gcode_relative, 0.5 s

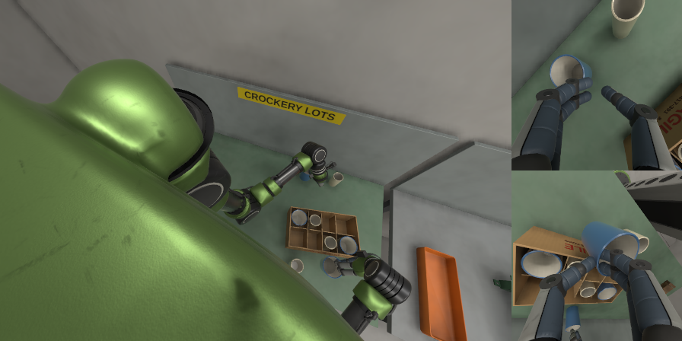R 314 -185 172, -17 24 -96, -90 36 25, 1, tips 0 -9 144, 12 8 146, -12 9 147. L 563 111 140, 35 6 -93, -35 -92 -19, 13, tips 0 15 146, 12 -14 146, -12 -14 147. Base. Camera 78 46 921, 33 34 -88, 72 -70 0

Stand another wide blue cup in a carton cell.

T1 G91 G1 X-1.8 Y114.8 Z15.1 A1.5 B3.3 C12.7 S0.0
T1 M100 (thumb) 0.0 3.5 -2.5
T1 M100 (index) 0.0 -3.1 -2.0
T1 M100 (middle) 0.0 -2.5 -2.0
T2 G91 G1 X13.8 Y13.5 Z-3.2 A1.2 B-0.1 C-0.1 S13.6
T2 M100 (thumb) 0.0 1.0 0.5
